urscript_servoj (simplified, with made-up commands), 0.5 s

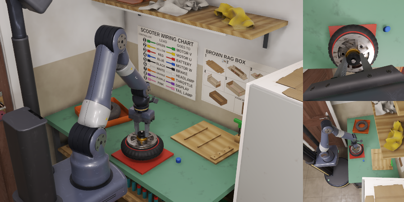R joints -16 34 106 0 40 1, 420 104 128, 0 0 -100, 27 -96 0, 40. Torso joints 552. Base. Camera -595 -1011 1060, 62 64 -45, 72 -70 -1
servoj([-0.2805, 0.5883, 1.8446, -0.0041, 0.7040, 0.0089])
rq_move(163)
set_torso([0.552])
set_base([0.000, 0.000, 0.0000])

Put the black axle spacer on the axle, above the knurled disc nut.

servoj([-0.2821, 0.5933, 1.8416, -0.0047, 0.7033, 0.0110])
rq_move(132)
set_base([0.000, 0.000, -0.0002])
